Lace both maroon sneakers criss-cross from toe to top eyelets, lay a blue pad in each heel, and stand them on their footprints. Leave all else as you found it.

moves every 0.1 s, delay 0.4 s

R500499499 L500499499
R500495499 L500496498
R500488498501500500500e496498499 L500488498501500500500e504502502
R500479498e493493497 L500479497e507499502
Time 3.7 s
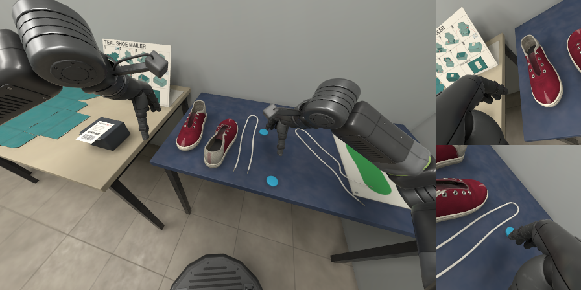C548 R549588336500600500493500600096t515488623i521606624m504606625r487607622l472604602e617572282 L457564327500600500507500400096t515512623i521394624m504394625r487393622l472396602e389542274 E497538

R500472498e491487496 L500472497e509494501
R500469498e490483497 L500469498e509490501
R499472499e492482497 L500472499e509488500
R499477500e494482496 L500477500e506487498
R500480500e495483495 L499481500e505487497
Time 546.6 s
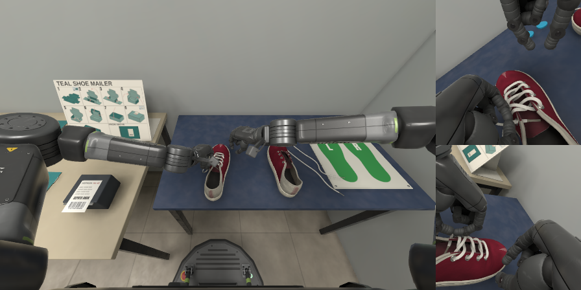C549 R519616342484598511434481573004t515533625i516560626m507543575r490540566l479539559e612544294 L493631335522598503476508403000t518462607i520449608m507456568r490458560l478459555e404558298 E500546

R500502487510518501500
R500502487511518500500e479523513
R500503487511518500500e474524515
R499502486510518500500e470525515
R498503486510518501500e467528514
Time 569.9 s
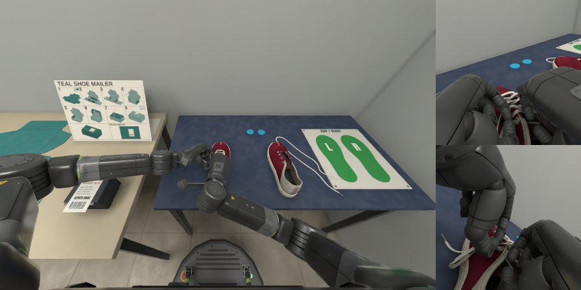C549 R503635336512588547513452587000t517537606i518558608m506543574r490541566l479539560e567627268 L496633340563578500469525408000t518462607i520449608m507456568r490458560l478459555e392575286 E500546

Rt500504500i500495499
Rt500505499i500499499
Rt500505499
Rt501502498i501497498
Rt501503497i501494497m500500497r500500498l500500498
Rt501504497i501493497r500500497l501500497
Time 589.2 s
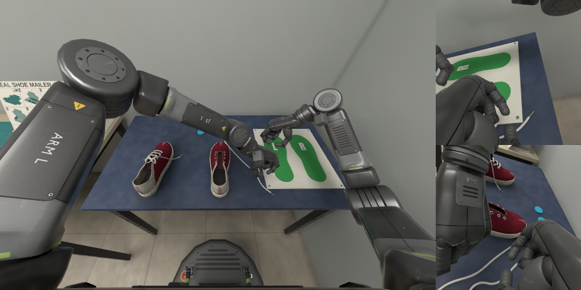C549 R554609343490597476409500541006t518532606i518561608m507544574r490540566l479539559e603600283 L546622315510595471406500465005t518468606i518439608m506456574r490460566l479461560e454533309 E500546

L512524496
L506512498
hold
hold
hold
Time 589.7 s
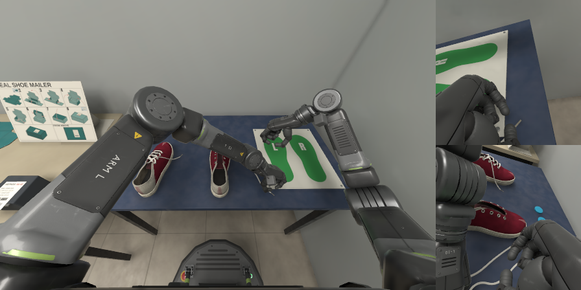C549 R553609343490597476409500541006t518532606i518561608m507544574r490540566l479539559e603600283 L558644312511595471406500465005t518468606i518439608m506456574r490460566l479461560e469551308 E500546

L499499499
hold
L498499499
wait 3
L500508499500501500500e497514501
L500516499e497524501
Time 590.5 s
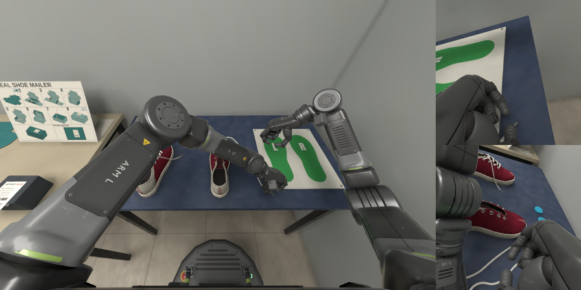C549 R553609343489597476409500541006t518532606i518561608m507544574r490540566l479539559e603600283 L560647312511595471406500465005t518468606i518439608m506456574r490460566l479461560e471554308 E500546

L500517499
L499510500
L499505499
hold
hold
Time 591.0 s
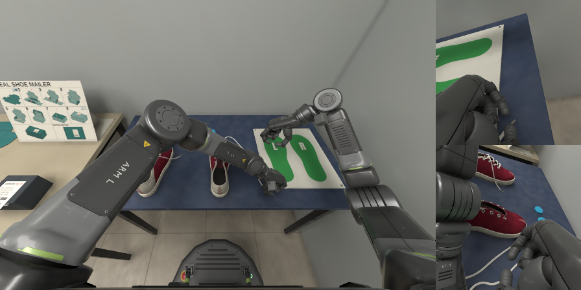C549 R553609343490597476409500541006t518532606i518561608m507544574r490540566l479539559e603600283 L560650311510595471406500466005t518468606i518439608m506456574r490460566l479461560e470558308 E500546

Lt500497500i500503500
Lt500495500i500505500
hold
Li500505500
Li501505500
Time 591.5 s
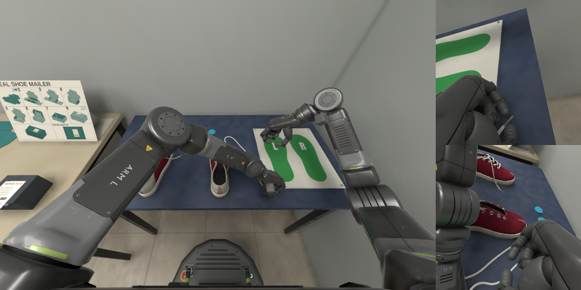C549 R554609343490597476409500541006t518532606i518561608m507544574r490540566l479539559e603599284 L560653312511595471406500466005t518468606i518439608m506456574r490460566l479461560e470561308 E500546

hold
Lt499498500i500504500
Li500503500
Lt499497500i500504499
Lt500496500i501504499
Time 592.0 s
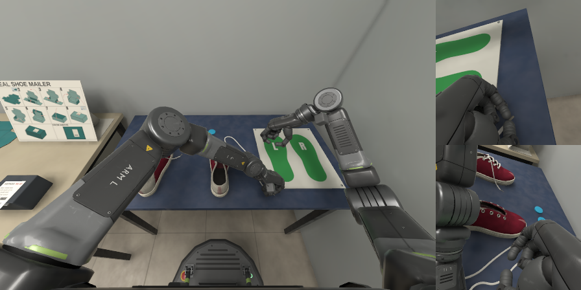C549 R553609343490597476409500541006t518532606i518561608m507544574r490540566l479539559e603599283 L560653312511595471406500466000t518463606i519446608m506456574r490460566l479461560e470561308 E500546

Li501504499
Lt500500499i500501499
Lt500497498i500504497m500500499r500500499l500500499
Lt500496498i500505497m500500497r500500497l501500497
hold
Lm500500497r500500497
Lm500500497r500500497l500500497
Lm500500497
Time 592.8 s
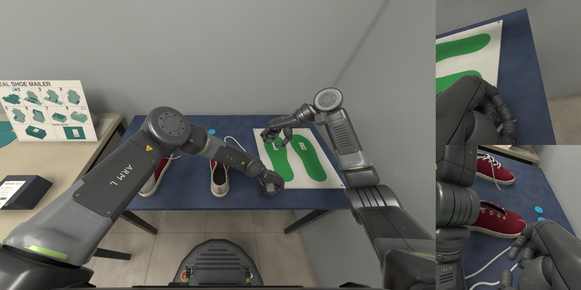C549 R554609343490597476409500541006t518532606i518561608m507544574r490540566l479539559e603599283 L560653312511595471406500466000t518461606i519448608m506456574r490460566l479461560e470560308 E500546

Lm500500497r500500497
Lm500500497l500499498
L495497497m500500497r500499498
L488492495
L478490493500503500500m500499498l500499499
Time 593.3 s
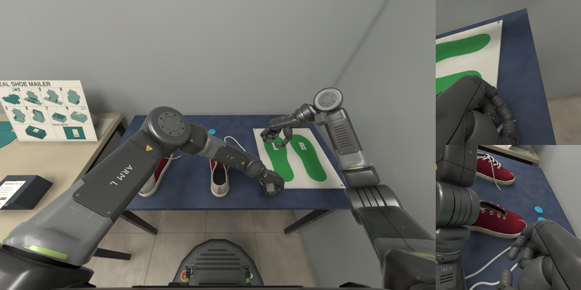C549 R553609343490597476409500541006t518532606i518561608m507544574r490540566l479539559e603599283 L560653312511595471406500466000t518461606i519449608m506456568r490460560l479461555e470560308 E500546

L469493491500507500500t500497499i501503498m500499500r500499499e467501508
L463497490500511499500m500500501r500499500l500500501e455515508
L460500490500512500500m500501502r500500501
L464501490500511500500m500501502r500500502
L471502488499509500500m500500502l501500501
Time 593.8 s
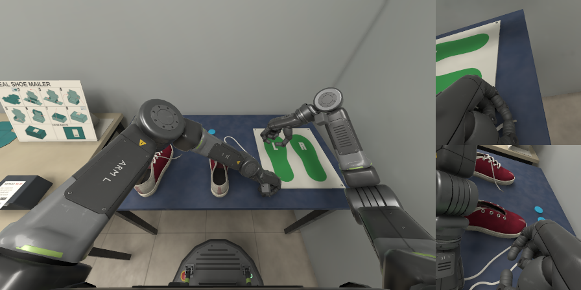C549 R553609343489597476409500541006t518532606i518561608m507544574r490540566l479539559e603599283 L554651309509595471405500468000t518461607i519449608m506455565r490459558l478459553e467557309 E500546

L481503488499506500500
L491505489500503500500
L497504492
hold
hold
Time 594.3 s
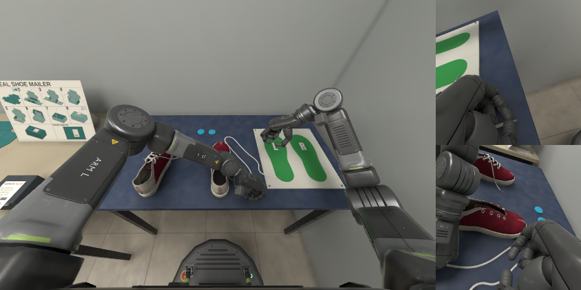C549 R554609343490597476409500541006t518532606i518561608m507544574r490540566l479539559e603600283 L537652304505595469401500485000t518461607i520449609m506456567r490458560l479460554e448562311 E500546

L499500499
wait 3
Lt500498499i500502498m500500501r500500501l500500501
Lt500502499i500497499m500501503r500501503l500500502
Lt500505500i499492500m500500502r500501505l501502503
Lt500507501i499491500m500500502r500501505l500502503
L500499499t500507501i499492500m500500502l500501503
Li499495500m500500502
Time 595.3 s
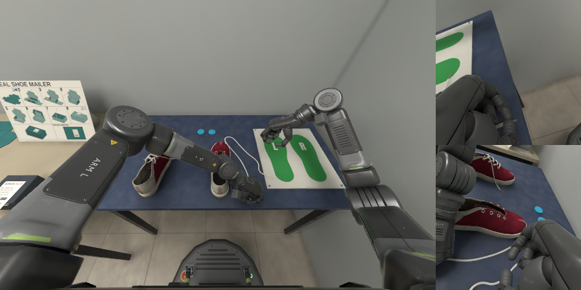C549 R554609343490597476409500541006t518532606i518561608m507544574r490540566l479539559e603600283 L536653302504595469401500487000t518461606i519448608m506456568r490458560l479460555e447562311 E500546

Lt499504501i499498500m500500502
Lm500500502
L499490499i500501500m500500502
L499475499t500499499i500502499
L500457500t501495498i501504498m500500498r500500497l500499498
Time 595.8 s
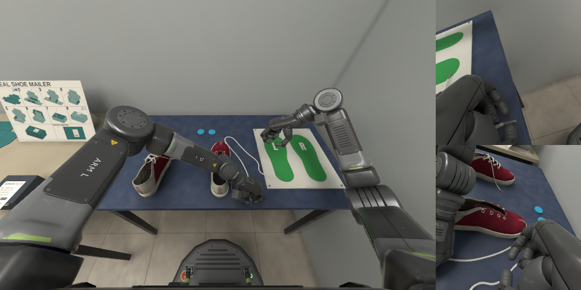C549 R554609343489597476409500541006t518532606i518561608m507544574r490540566l479539559e603599283 L536653302504595469401500487006t518468606i518438608m506456572r490460566l479461559e447562311 E500546

L500446499m500500497l501500497
L499441499t500500501i500499501m500500501r500500501l500500501
L498440500l500500502
L493446507500499500500t499508501i498492501l500500502
L484455518501497501500t499512501i498488500e474477494
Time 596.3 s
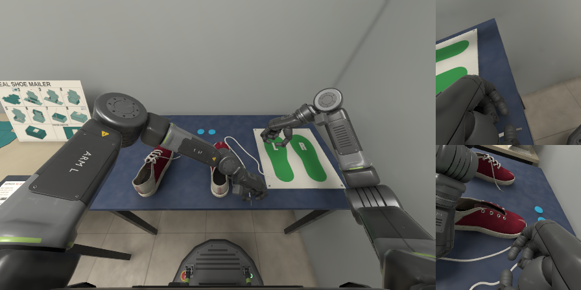C549 R554609343489597476409500541006t518532606i518561608m507544574r490540566l479539559e603600283 L536642302504595470401500487003t518467605i518440606m506456572r490460565l479461558e446555311 E500546

L473470531503495501500t498514501i498484500
L466486539504493501500t497515507i498483508e470492494
L463496543504492501500t498515514i499483517e473495494
L462499545504492502500t499519516i499484516e476497494
L462500545505493502500t502520511i500487509e476503495
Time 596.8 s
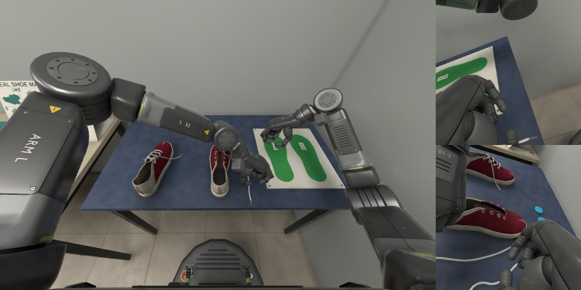C549 R554609343489597476409500541006t518532606i518561608m507544574r490540566l479539559e603599283 L532616307504596471401500484017t517475607i517430608m506457574r490460566l479461559e439535309 E500546

L463499545505493502500t501518503i500486500
L463499544505492502500t500511499i500489498
L462499544505492502500t499507498
L462499544505492502500
L463499544505492501500
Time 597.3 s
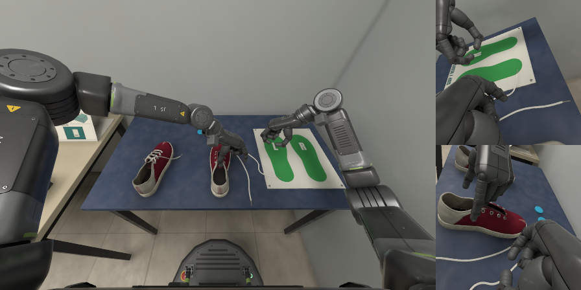C549 R554609343489597476409500541006t518532606i518561608m507544574r490540566l479539559e603600283 L514615329505598479404499471058t516503625i515403626m506456574r490460566l479461559e425534306 E500546

L464499542505492501500
L467499539504493501500
L474499531503495502500
L482499521503496501500
L490498511
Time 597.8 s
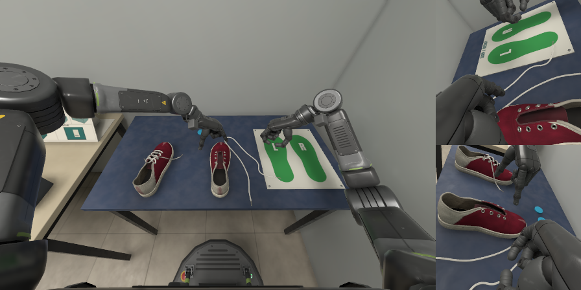C549 R554609343490597476409500541006t518532606i518561608m507544574r490540566l479539559e603600283 L495615352505599488409499458072t515513623i515394624m506456574r490460566l479461559e416537303 E500546

hold
L499499500
hold
hold
hold
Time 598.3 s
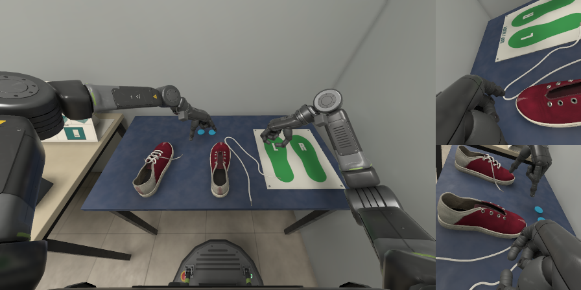C549 R554609343490597476409500541006t518532606i518561608m507544574r490540566l479539559e603600283 L485615364504600492412500452072t515513623i515394624m506456574r490460566l479461559e413540303 E500546

hold
Li501500500m500500504
Li503500500m499497520r500502512l501501504
Li505500500m498476542r498489540l501499526
Li505498500m498445545r496455554l497476546
Lm499447529r497439541l491442540
Lm500461509r499450516l492441518
Lm500483500r501471500l497461498
Lr500487498l500484493
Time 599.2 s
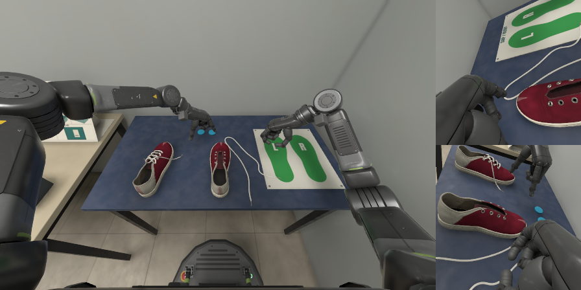C549 R554609343490597476409500541006t518532606i518561608m507544574r490540566l479539559e603600283 L485615364504600492412500452072t515513623i518397625m505453596r490462582l480463567e413540303 E500546

R499500498 Ll500492496
R495503491499496500500e504500499
R490507483497492501500e506499497 Lm500499500r500499500
R484512474495487501500e503502496
R480515468494485502500e501503495
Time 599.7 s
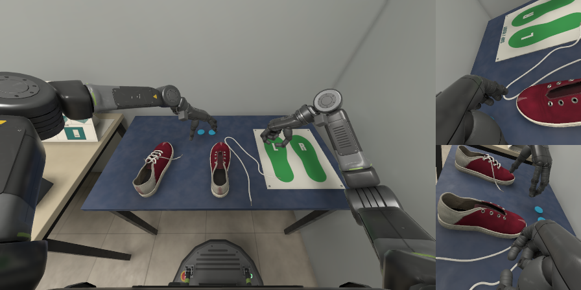C549 R554609343490597476409500541006t518532606i518561608m507544574r490540566l479539559e603600283 L485615364504600492412500452096t515513623i521395624m504395625r488396622l472399604e413540303 E500546

R478518465493483502500e501503496
R479518466493483502500e498505497
R479520465493483501500e494509497
R479524466493485501500e497507497
R481532470494488501500e499508494
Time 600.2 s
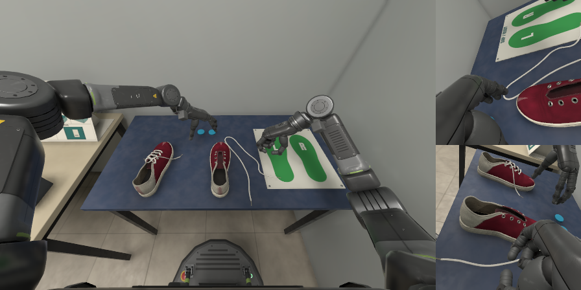C549 R549614333493595469404501526006t518532606i518561608m507544574r490540566l479539559e605600281 L485615364504600492412500452096t515513623i521395624m504394625r487393622l472396602e413540303 E500546

R485540476496492501500
R489545482498496501500
R492545487
R495538491
R497528493
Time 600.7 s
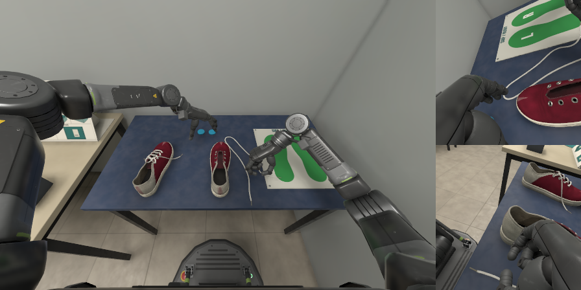C549 R539626316501591458400501500006t518532606i518561608m507544574r490540566l479539559e605603279 L485614364504600492412500452096t515513623i521395624m504394625r487393622l472396602e413540303 E500546

R498514496
hold
hold
hold
hold
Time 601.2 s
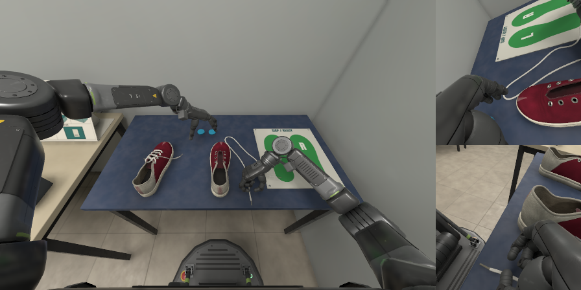C549 R536646310502590456400500496006t518532606i518561608m507544574r490540566l479539559e603610273 L485614364504600492412500452096t515513623i521395624m504394625r487393622l472396602e413540303 E500546

hold
R500498500
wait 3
R500508499500499500500
R501516499
R501517499
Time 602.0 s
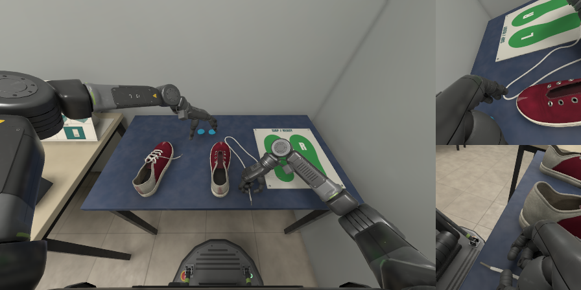C549 R535647310502590456400500496006t518532606i518561608m507544574r490540566l479539559e602610272 L485614364504600492412500452096t515513623i521395624m504394625r487393622l472396602e413540303 E500546

R500511499
R499506499
hold
hold
Rt500502501i500498501
Rt499505501i500496501
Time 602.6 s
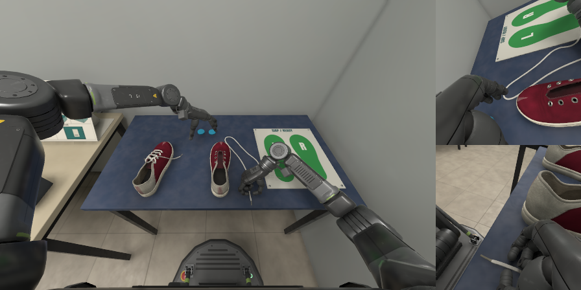C549 R536653310502590456400500495006t518532606i518561608m507544574r490540566l479539559e601612272 L485614364504600492412500452096t515513623i521395624m504394625r487393622l472396602e413540303 E500546

Ri500495500
Rt500504500i501495500
Rt500502500i501495500
Ri501495500
Rt499502500
Rt499502500i500495499
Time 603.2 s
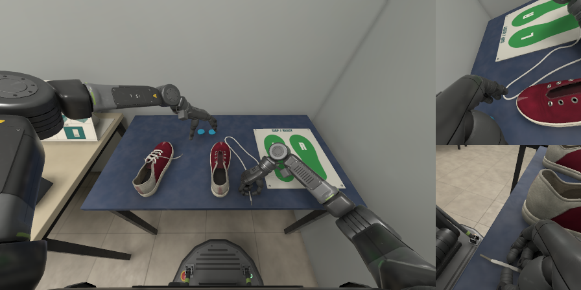C549 R536653310502590456400500495000t518535607i518558608m507544574r490540566l479539559e601612272 L485614364504600492412500452096t515513623i521395624m504394625r487393622l472396602e413540303 E500546

Rt499504500i500495499
hold
Rt499500500i500499499
Rt500503498i501496497m500500499r500500499
Rt500505497i501495496m500500497r500500497l500500497
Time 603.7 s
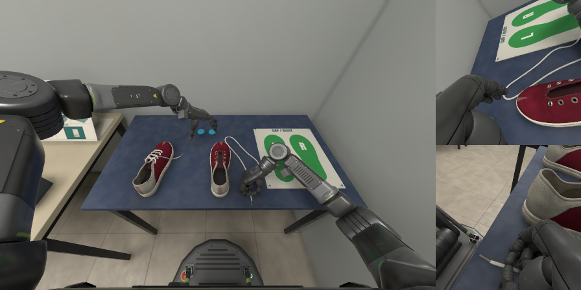C549 R536653310502590456400500495000t518538606i519551608m507544574r490540566l479539559e601612272 L485614364504600492412500452096t515513623i521395624m504394625r487393622l472396602e413540303 E500546

Rl501500497
Rm500500497r500500497
Rm500500497r500500497l501501498
Rm500500497l500500498
Rm500500497r500500497l500500498
R500493499m500500497r500500497l500500498
R500480500501501500500m500500497 L499498499
